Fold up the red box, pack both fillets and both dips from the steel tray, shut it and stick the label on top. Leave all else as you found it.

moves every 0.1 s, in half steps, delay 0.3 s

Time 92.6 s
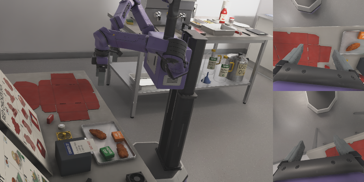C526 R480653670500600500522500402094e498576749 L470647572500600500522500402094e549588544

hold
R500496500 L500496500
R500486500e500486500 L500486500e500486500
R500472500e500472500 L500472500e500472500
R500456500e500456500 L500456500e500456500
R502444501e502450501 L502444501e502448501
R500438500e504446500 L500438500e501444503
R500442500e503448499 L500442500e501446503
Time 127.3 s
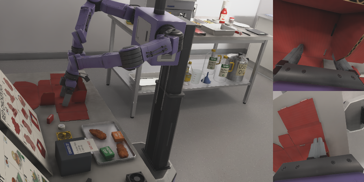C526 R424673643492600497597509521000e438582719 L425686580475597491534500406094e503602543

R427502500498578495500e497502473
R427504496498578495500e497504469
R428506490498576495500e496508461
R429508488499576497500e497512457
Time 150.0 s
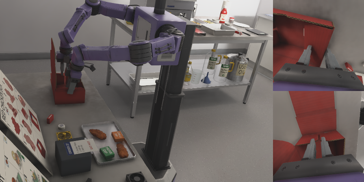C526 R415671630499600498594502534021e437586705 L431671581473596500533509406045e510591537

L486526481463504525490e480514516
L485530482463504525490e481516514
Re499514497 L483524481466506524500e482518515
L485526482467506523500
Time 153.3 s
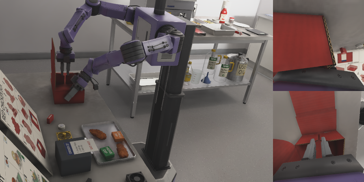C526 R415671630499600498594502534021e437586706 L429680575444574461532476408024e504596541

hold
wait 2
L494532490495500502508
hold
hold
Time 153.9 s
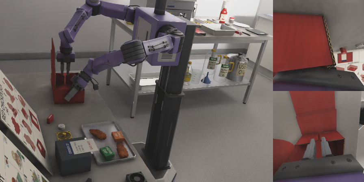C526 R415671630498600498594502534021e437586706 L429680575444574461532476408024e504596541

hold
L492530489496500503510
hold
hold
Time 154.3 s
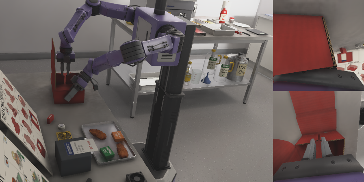C526 R415671630498600498594502534021e437586706 L429680575445574461532475409026e503596542

L491524491497500505500
hold
L491524491497500505491
hold
hold
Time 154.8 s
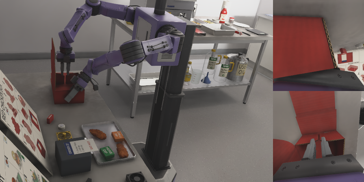C526 R415671630498600498594502534021e437586706 L429681575446574460531474409036e503596542

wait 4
R497508501 L490520492497500505472
R497488505 L490518492
R493464517502508497500 L490516494
R487448532501522498475e503466536
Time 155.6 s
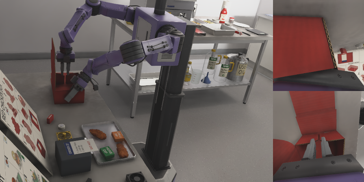C526 R415671630499600499594502534022e437586706 L429681575446574461531474409027e503596542

R479454555501546498500e504466550
R477476570501568498500e506470558
R473498581501582498500e508476559
R473506581501586498500e511478559
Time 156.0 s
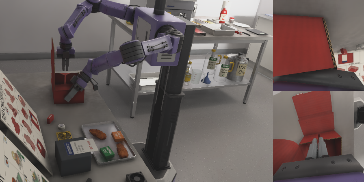C526 R414663635499600499597501523000e438581711 L429681575445575462531476408025e504596542

R473508581501588498500e512482557
R471510580501588498500e513482551
R470518579501588498500e511490545
R467526575501588498500e512494541
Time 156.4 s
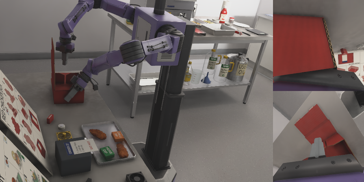C526 R410663650499600499596500471000e439577722 L429681575445575462531476408025e504596541

R464538569501586498500e507504529
R462550559501584498500e502510517
R464562548501572498500e497518505
R468568537501558498500e493524496
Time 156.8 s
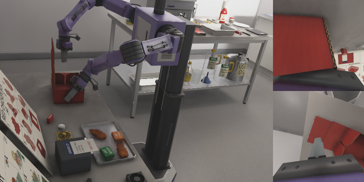C526 R405666664500600500567500426000e442575730 L429681575445575462531476408025e504596541

R477566524500534500500e492528493 L495516493493498505500
R487558511e491528491
R495538502500502500500
hold
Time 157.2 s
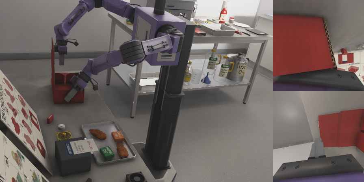C526 R400677671501600500534500406000e441579730 L428681575445574462531476408025e504595541

hold
hold
hold
hold
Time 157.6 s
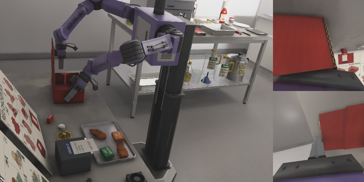C526 R399681672501600500533500406000e440581729 L428681575445575462531477408025e504596541

hold
R498502499
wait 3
R501522503503504502500
R502538505508506502500
R503544502
R501534498
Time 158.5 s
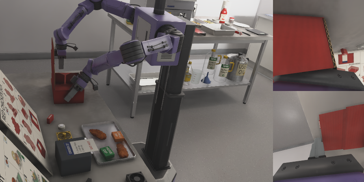C526 R400681672500600500533500406000e440581729 L428681575445575463531477408025e504596541

R500518491502500501500
R501510489
R501506487500500500500
R502506485
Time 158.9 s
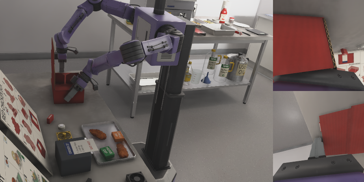C526 R401687672499600503531503405000e439583726 L428681575445574463531477408025e504596541

hold
R499504493
R499500493
R499492493
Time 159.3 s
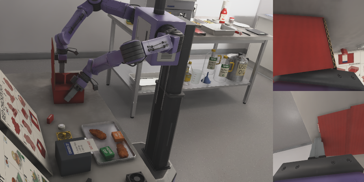C526 R401687671499600504531504405000e439583725 L428681575445574463531477408024e504596541

R501476489e502492508
R502462485
R505452475
R507450467
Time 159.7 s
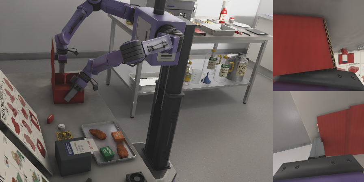C526 R401687671499600504531504405000e439582725 L428681575445574463531477408024e504596541

R509456464
R507470472
R495502504495500497500
R485536540490500497500e504526541
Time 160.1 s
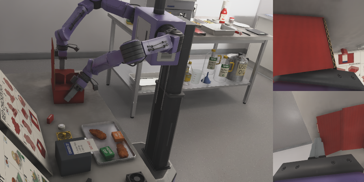C526 R402678669498600505531505405000e440577725 L428681575445574463531477408024e504595541

R481566547e500544537
R488576530e495546513
R496558503e491534491
R501534489
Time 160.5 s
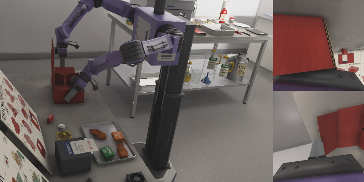C526 R401679671500600502531502405000e440580729 L428681575445574463531477408024e504596541

R501510482
R503504483497500498500
R503494483483500493500
R501482487469500490500
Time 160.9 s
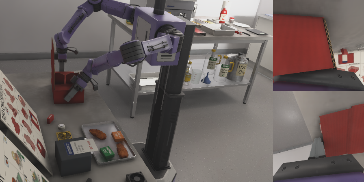C526 R400687672500600501531501405000e439584728 L428681575445574463531477408024e504596541

R502470485458500486500
R503462479455500486500
R505462471453500485500
R508464461455500486500
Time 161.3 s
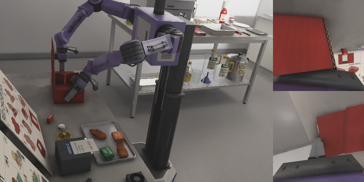C526 R401686670504599489531489405000e441586734 L428681575445574463531477408024e504595541

R510470457454500484500
R512480454454500484500e511542529
R511494456454500484500e512554523
R509506459456500485500
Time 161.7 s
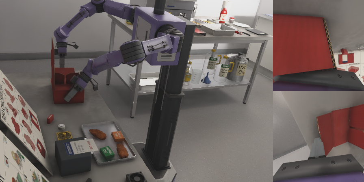C526 R403678666512592463528461413000e444589743 L428681575444574463531477408024e504596541

R508522465469500490500
R507534467487500495500
R509524464510500503500
R508502465527500508500
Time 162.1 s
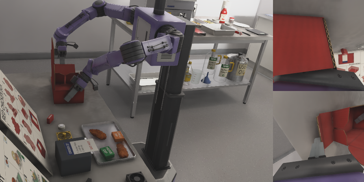C526 R405677659520577440524436427000e446598746 L428681575445574463531477408024e504596541

R508472465537500512500
R509456464539500513514
R510452462534500510500
R511456460526500507531
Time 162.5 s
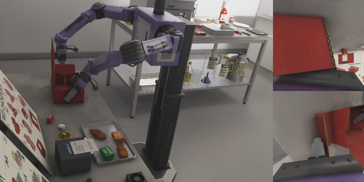C526 R406679654518581444525441423000e443594741 L428681575444574463531477408024e504596541

R511464456518500505500
R513472452514500503518e490470456
R514484446511500504500
R515496440511500504514
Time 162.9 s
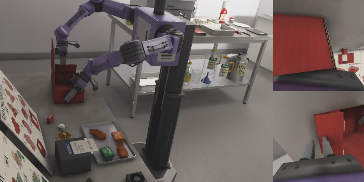C526 R408671648513591460528458414032e441583732 L428681575444574463531477408024e504596541

R517510436511498504500
R517520436512498502500
R511520456
R504514477
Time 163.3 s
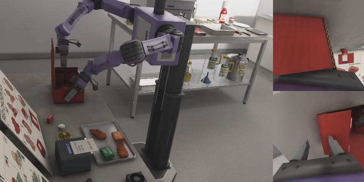C526 R412668638510594466528465411064e439579722 L428681575445574463531477408024e504595541

hold
hold
R496500491504502509489
R496498482508502518484
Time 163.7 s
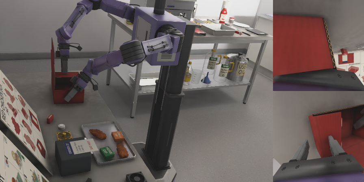C526 R414670631510595471529469409064e438579715 L428681575445574463531477408024e504595541

R498502476512504532500e511454456
R498510478514506537500
R498518483516506541500
R494524490520506541496
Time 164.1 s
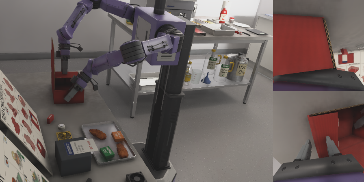C526 R414669630503596473530473409048e439575711 L428681575444574463531477408024e504595541

R490528497520504541500
R485528503520502541494e538468404
R481526505518500542500e538478411
R478524506517498544492e539490414
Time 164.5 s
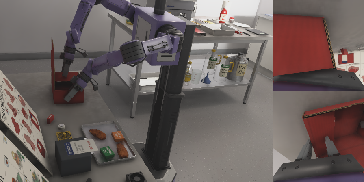C526 R414672627478596483531491406044e444565696 L428681575445574463531477408024e504596541

R474528510516496545494e537502418
R472534509515494543497
R471540511513494539490
R468546512510494535496e508542452
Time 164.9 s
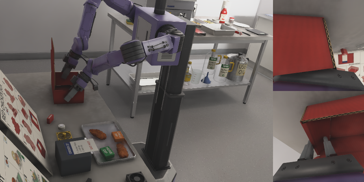C526 R412673628453588493531510406033e451560681 L428681575445574463531477408024e504596541

R488510498501500498500 L487508499501500498500
hold
R489510499495502488500
hold
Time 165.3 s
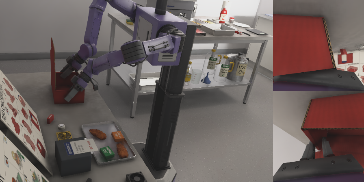C526 R411672629435576498531524408030e456561673 L429681575445574462532477408024e503596542

L489508496
R493508501 L495508497
hold
R497508501498500499511 L498510495
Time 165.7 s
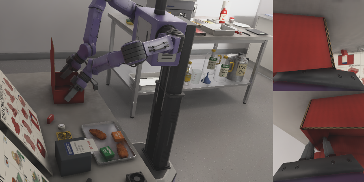C526 R410672629438578498531522407030e456560675 L428681575444575465532480407022e504596541

R496506503495500497500 L497516494
R494508503491498495500 L497520494
R489514499489498496500
R484526496
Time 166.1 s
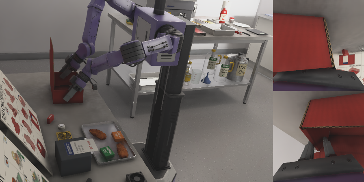C526 R410673629438579497531521407041e455560676 L427681576444575465532480407022e504596541

R480528495498500503500 L497520494
R480524498506498510497
R483518502507498516500
R484518505508498514493
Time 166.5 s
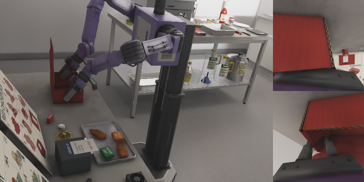C526 R409675629440579492533515407041e453562677 L427681576444575465532480407022e504595541

R486516504506500510500
R486520504507500504491
R486528508506500501490
R486534513
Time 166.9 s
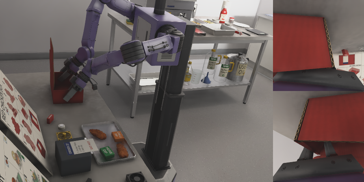C526 R407677629434575493532520408036e454564673 L427681576444575465532480407022e504596541

R486538513
R491508500501500498500 L491506500501500498500
R491506500501500498504
hold
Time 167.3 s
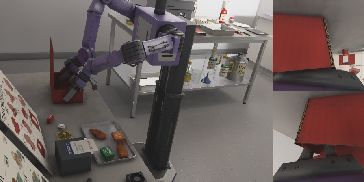C526 R407677628433573492533521408034e454565673 L427681576444575465532480407022e504596541

R497506498504500500504
hold
R501506498504500500490
R500506500
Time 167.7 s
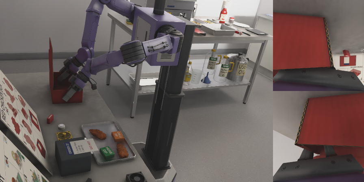C526 R406677629433574491533520408034e454564674 L426681576444576467532483407020e505595540

R498504503504500500490
R497504505504500500490
R497502510505500498490
R497502510507500499490
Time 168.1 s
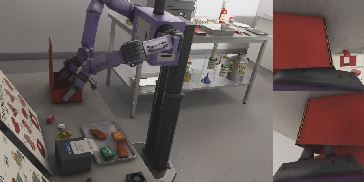C526 R406677629433574491533519408032e454564674 L426681576444576468532484407020e505595540

R497502510507500499490
R497502505508500502490
R497502505508502502490
R498504503506502501490 L499506493
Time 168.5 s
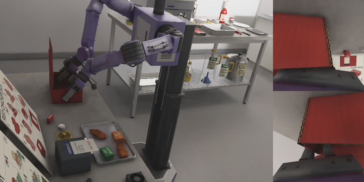C526 R405677629434574490534518408028e453564675 L426681576444576468531484406020e505595540

R498504503506502501490
R499504502506500501490
R499504502506500501490
R499504502506500501490
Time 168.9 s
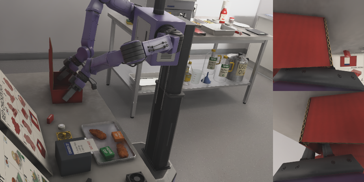C526 R405677630434574490533518408024e453563675 L426681576444577468531484406019e505595540

hold
hold
R498504499506500501490
R498504499506500501511
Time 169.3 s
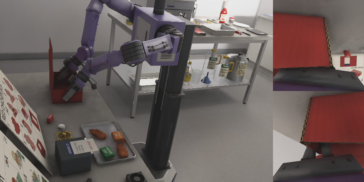C526 R405677630433574491533518408022e453563675 L426681576444577468531484406019e505595540

R499510497510500503500e501514487 L497510494
R499516497515502506500e501522482 L495516493
R497520501515502506500e494530485 L495518493
R497522505e490526497
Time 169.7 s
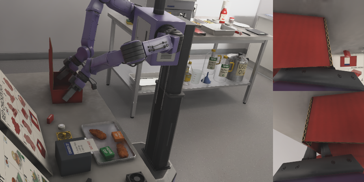C526 R405677630433574491534519408031e453564675 L426681576444577468531484406019e505595540

R496526507e486524504
R494530510503500499500
R494528510503500499490
R492524509503500499490
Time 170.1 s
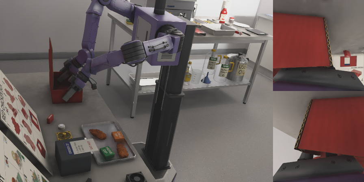C526 R405678630430572496532527409035e452567674 L426681576444577468531484406019e505595541

R492522509503502499490
R493522508503502499490
R493522508503500499490
R494526506504500500490
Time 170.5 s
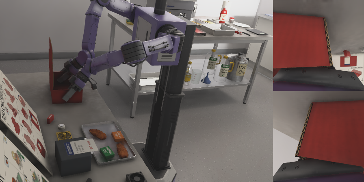C526 R405679630430572496533526409031e451568674 L426681576444577468531484406019e504595541

R494532506504500500490
R495536504504500500490
R492506498501500498490 L492506498501500498500
R492506498501500498490
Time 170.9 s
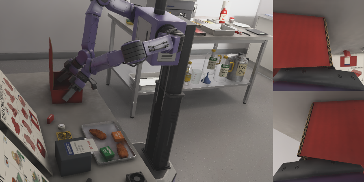C526 R405679631431572496532526409027e451568675 L426681576444577469531484406019e504595541

hold
R497506498503500504490
R498506499503500504490
R498506499503500504490 L498506499
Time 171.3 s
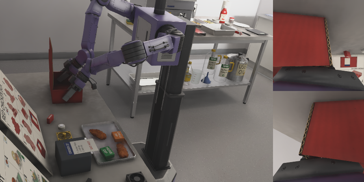C526 R405679631432573496533525409024e451567675 L426681576444577471531487406018e505595540

R496510500 L499510497
R493516501505500507500 L499514497
R492520502
R492524502 L499516497
R492528502
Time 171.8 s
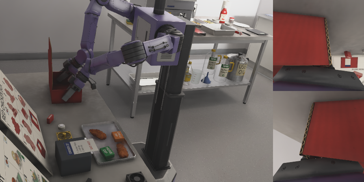C526 R405679631432573495533524409023e451567676 L426681576444577471531487406018e505595540

R490532501
hold
hold
hold
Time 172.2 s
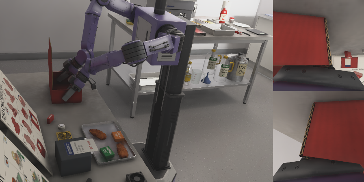C526 R404680631431572495533525409024e451568675 L426681576444577471531487406018e505595540

R492506498501500498500 L492506498501500498500
hold
hold
hold
hold
